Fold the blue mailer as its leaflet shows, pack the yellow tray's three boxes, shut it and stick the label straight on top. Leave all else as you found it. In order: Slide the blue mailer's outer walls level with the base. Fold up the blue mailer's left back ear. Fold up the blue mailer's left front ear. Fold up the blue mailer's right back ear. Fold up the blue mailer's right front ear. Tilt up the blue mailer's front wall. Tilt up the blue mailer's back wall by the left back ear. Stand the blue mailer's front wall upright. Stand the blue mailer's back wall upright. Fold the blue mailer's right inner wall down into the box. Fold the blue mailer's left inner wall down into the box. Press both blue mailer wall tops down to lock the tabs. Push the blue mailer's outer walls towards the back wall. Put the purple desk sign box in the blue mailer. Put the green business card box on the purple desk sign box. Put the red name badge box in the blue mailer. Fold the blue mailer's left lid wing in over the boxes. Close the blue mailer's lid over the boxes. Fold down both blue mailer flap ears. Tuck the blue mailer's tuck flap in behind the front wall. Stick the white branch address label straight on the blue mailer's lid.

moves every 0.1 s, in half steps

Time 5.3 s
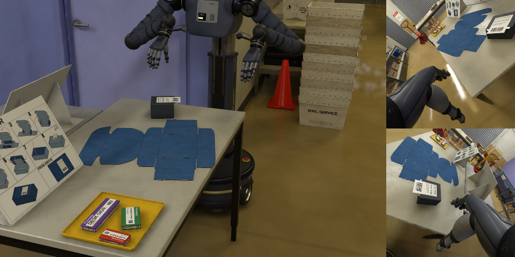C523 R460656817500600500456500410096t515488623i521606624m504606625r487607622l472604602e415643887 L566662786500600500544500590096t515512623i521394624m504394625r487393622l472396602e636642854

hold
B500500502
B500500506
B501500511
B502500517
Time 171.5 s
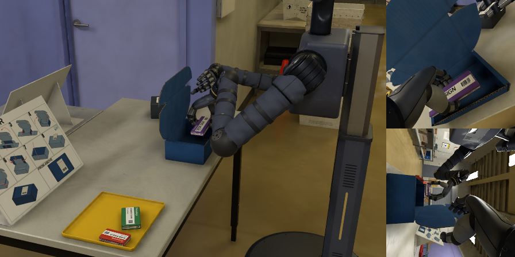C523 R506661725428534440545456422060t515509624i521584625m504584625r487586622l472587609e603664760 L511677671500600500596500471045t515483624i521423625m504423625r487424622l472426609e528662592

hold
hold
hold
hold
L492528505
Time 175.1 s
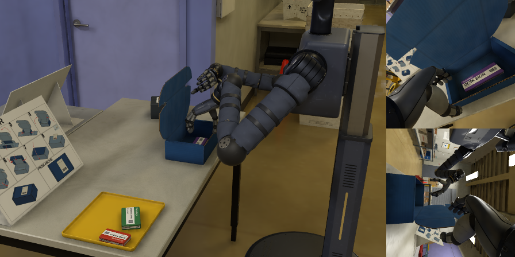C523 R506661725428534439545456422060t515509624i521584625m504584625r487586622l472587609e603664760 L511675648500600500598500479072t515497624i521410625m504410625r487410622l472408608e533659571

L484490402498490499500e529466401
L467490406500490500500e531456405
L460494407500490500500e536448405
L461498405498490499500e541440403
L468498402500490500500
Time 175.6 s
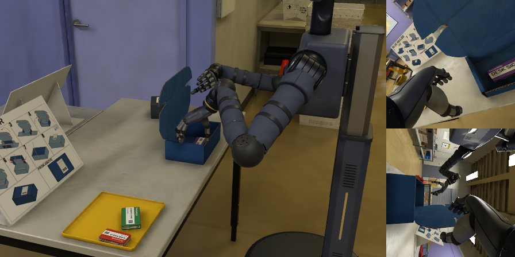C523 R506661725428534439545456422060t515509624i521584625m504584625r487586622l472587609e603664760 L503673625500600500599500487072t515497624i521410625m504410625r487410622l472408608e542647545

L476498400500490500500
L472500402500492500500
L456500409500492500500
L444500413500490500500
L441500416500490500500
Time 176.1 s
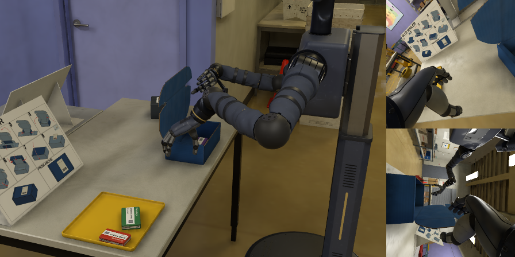C523 R506661725428534439545456422060t515509624i521584625m504584625r487586622l472587609e603664760 L493673599501600500600499495072t515497624i521410625m504410625r487410622l472408608e555623526

L441500416499490502500
L442500414499490502500
L442500414500490500500
L442500414500492500500
L443502415499492502500
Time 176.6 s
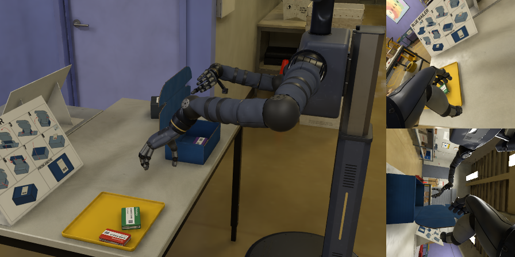C523 R506661725428534440545456422060t515509624i521584625m504584625r487586622l472587609e603664760 L477674576501600500600499504072t515497624i521410625m504410625r487410622l472408608e559609522

L443506415499490502500
L444516418500490500500
L443526420500490500500
L445536421499490502500
L448542423499490502500
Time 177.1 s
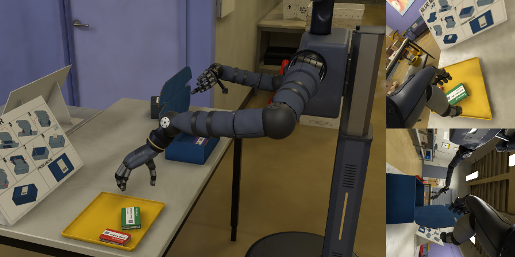C523 R506661725428534440545456422060t515509624i521584625m504584625r487586622l472587609e603664760 L461679554501600500599499513072t515497624i521410625m504410625r487410622l472408608e557615523

L462536443
L481518473
L496504495
hold
hold
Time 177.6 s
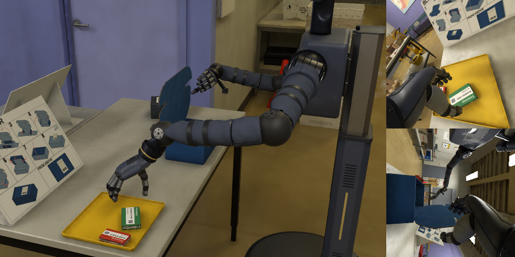C523 R506661725428534440545456422060t515509624i521584625m504584625r487586622l472587609e603664760 L456684547500600500599500515072t515497624i521410625m504410625r487410622l472408608e555621525

L500500500500498500500
L500506500t500501500r500499500
L497530501
L497560501
L497576501
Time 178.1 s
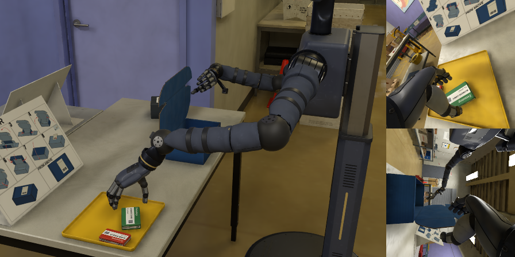C523 R506661725428534440545456422060t515509624i521584625m504584625r487586622l472587609e603664760 L456692547500600500599499516072t515497624i521410625m504410625r487409622l472408608e555625526

L498572499
L500552500
L500530500
L500512500
hold
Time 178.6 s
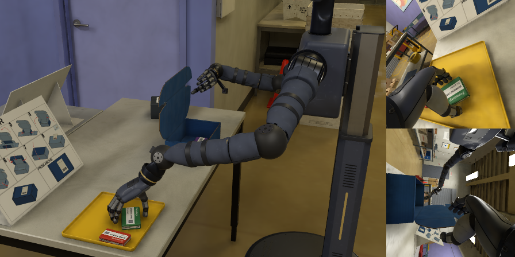C523 R506661725428534440545456422060t515509624i521584625m504584625r487586622l472587609e603664760 L455702546500600500599500516072t515497624i521410625m504410625r487409622l472408608e554632529

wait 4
L500498500
hold
hold
hold
Lt500492500i500509500m500508500r500508500l501511501
Lt500488500i500512500m500512500r500512500l501514501
Li500512500m500512500r500512500
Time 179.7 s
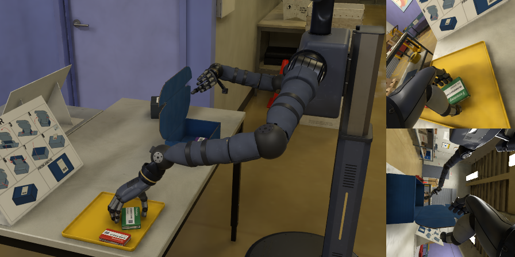C523 R506661725428534440545456422060t515509624i521584625m504584625r487586622l472587609e603664760 L455702546500600500599500516065t515494625i521414625m504413625r487413622l473414609e554632529

Lt500491500i500505500m500505500r500505500
Lt500501500i500501500m500499500r500506500l499502500
Lt500492500i500504500m500501500r500504500
Lt501484498i499508499m500504499r500502500l500501500
Lt501477497i499511499m500506499r500502499
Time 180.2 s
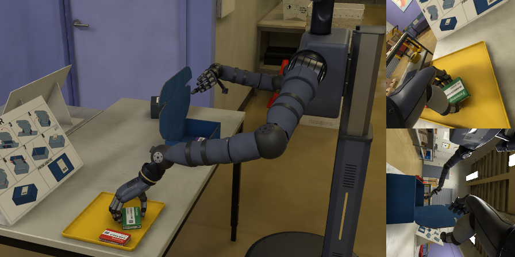C523 R506661725428534440545456422060t515509624i521584625m504584625r487586622l472587609e603664760 L455702546500600500599500516052t516488625i521421626m504421625r487422622l472423609e554632529

Lr501503499
Lt500477496i500514498m500508499l500503500
hold
Lr500503500
L503476502
L505434508
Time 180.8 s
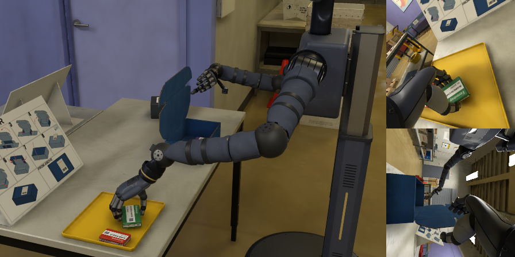C523 R506661725428534440545456422060t515509624i521584625m504584625r487586622l472587609e603664760 L455701547500600500599500516050t516487625i521421626m504421625r487422622l472425609e554631528

L513404517500504500500
L524400533500508500500
L534412548500508500500
L541428560500508500500
L550448572501510498500
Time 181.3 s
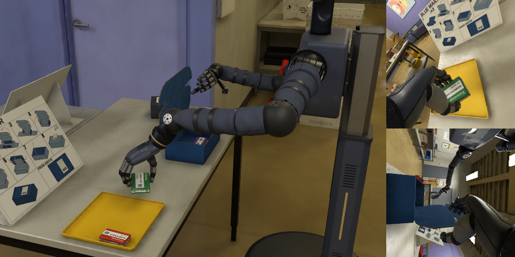C523 R506661725428534439545456422060t515509624i521584625m504584625r487586622l472587609e603664760 L464676558499600500600501509050t516487625i521421626m504421625r487422622l472426609e558613523

L556472582501510498500
L560490587501508498500
L562498588501508498500
L560500587500510500500
L560500587500510500500t499478496
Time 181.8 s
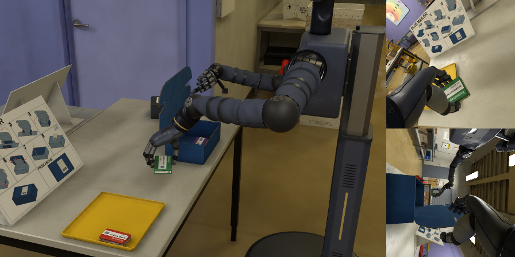C523 R506661725428534440545456422060t515509624i521584625m504584625r487586622l472587609e603664760 L480673582499600500600501501050t516487625i521421626m504421625r487422622l472426609e559610522

L562500588501508498500
L562498588501508498500e481558517
L560498587501508498500
L559500589500510500500
L554502590500510500500
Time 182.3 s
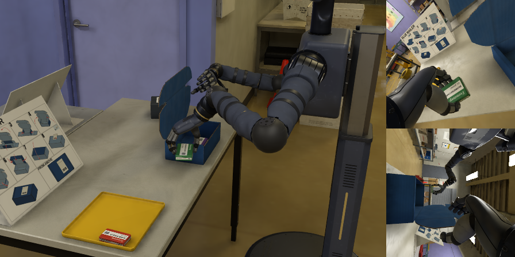C523 R506661725428534440545456422060t515509624i521584625m504584625r487586622l472587609e603664760 L497673605500600500600500493050t515487625i521422626m504421625r487421622l472426609e553627527

L542500594500508500500
L534500599499508497500
L529500603499510497500
L532500603500510500500
L541502599500508500500e452556600
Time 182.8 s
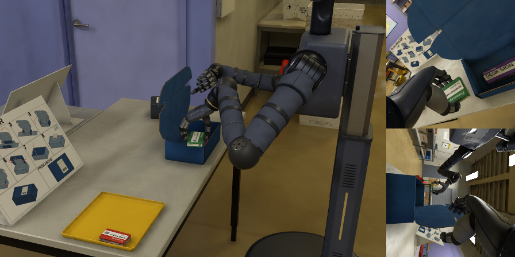C523 R506661725428534440545456422060t515509624i521584625m504584625r487586622l472587609e603664760 L506673632500600500599500485050t515487625i521422626m504421625r487421622l472426609e540651550

L545504597500508500500
L542506594500510500500
L531508597500510500500
L514508601500508500500
L503508604501508498500
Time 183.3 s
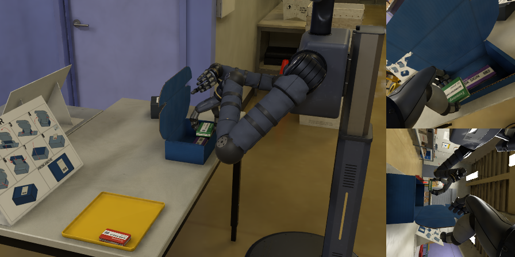C523 R506661725428534440545456422060t515509624i521584625m504584625r487586622l472587609e603664760 L514675656500600500598500478050t515487625i521422626m504421625r487421622l472426609e532662579

L500508605501508498500e481504595
L500508605502508501500e484498593
L500508605502508501500e490496592
L500506582500508500500
L500502539
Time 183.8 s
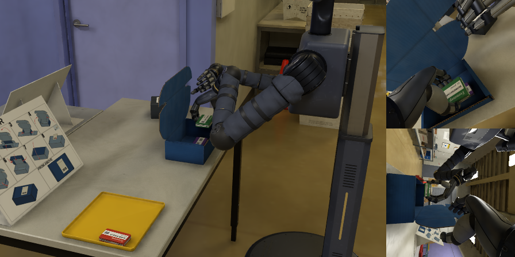C523 R506661725428534440545456422060t515509624i521584625m504584625r487586622l472587609e603664760 L514677684501600499595499470050t515487625i521422626m504421625r487421622l472426609e528662603

hold
hold
hold
hold
hold
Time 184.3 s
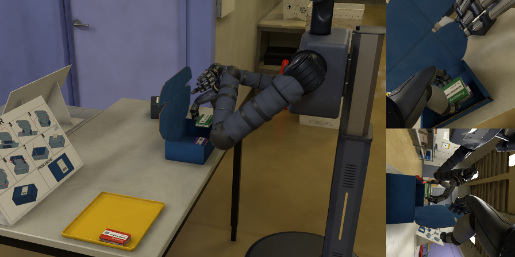C523 R506661725428534439545456422060t515509624i521584625m504584625r487586622l472587609e603664760 L514677684500600500595499470050t515487625i521422626m504421625r487421622l472426609e528662604

L500502500
hold
hold
hold
L492522502
L484546504
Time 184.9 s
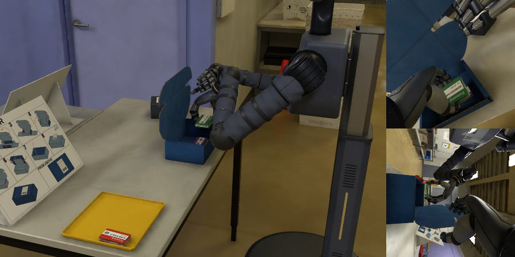C523 R506661725428534439545456422060t515509624i521584625m504584625r487586622l472587609e603664760 L514679685500600500595499470050t515487625i521422626m504421625r487421622l472426609e529662603

L482556503
L482554503
L487556502
L495554501
L499540502
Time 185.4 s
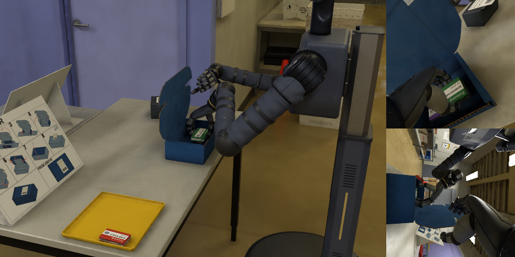C523 R506661725428534440545456422060t515509624i521584625m504584625r487586622l472587609e603664760 L510693685501600499595499470050t515487625i521422626m504421625r487421622l472426609e533666600

L499522502
L500510500
hold
hold
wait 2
Lt500488498i500506499m500504499r500502500
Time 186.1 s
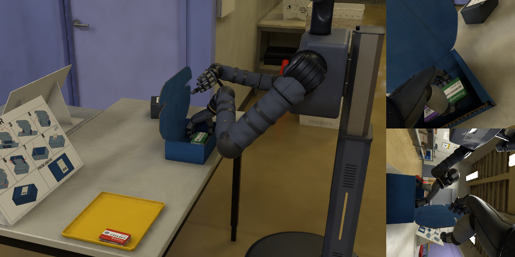C523 R506661725428534440545456422060t515509624i521584625m504584625r487586622l472587609e603664760 L510698686500600500596499470050t515487625i521422626m504421625r487421622l472426609e534667599

Lt499500500i500501500m500501500r500501500
Lt500501500i500498500m500498500r500498500l500498500
Lt500502500i500497500m500497500r500497500l500497500
Lt500502500i500496500m500496500r500495500l500495500
Lt500507500i500492500m500492500r500491500l500489500
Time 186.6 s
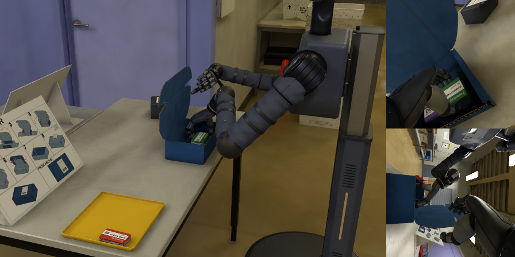C523 R506661725428534440545456422060t515509624i521584625m504584625r487586622l472587609e603664760 L510698686500600500596499470057t515490624i521418626m504418626r487418622l472422609e534667599

Lt500509500i500490500m500490500r500490500l500484499
Lt500506500
hold
Li500499500l500499500
L503476499e490488501
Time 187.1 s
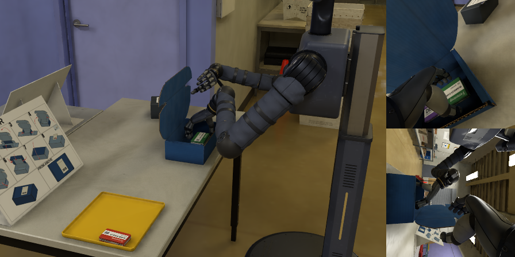C523 R506661725428534440545456422060t515509624i521584625m504584625r487586622l472587609e603664760 L510697686501600499596499470073t515498624i521409626m503409626r487409622l472407608e534667599

L507432497e478478510
L512408484500498500500e477476507
L516414461500492500500e482482494
L514436434500486500500
L509464407500480500500
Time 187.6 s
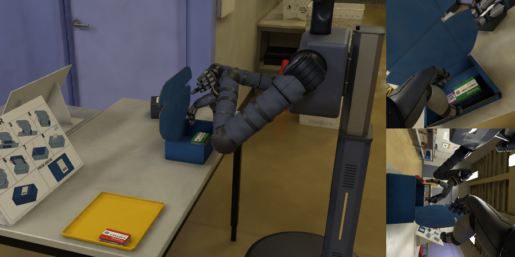C523 R506661725428534439545456422060t515509624i521584625m504584625r487586622l472587609e603664760 L513678678500600500597500476073t515498625i521409626m504409626r487409622l472407608e529663597

L505484394498474499500e508502428
L503490390498474499500e489470409
L503492390498474499500e471436397
L503492390498474499500e477426393
L493490391498474499500e499440400
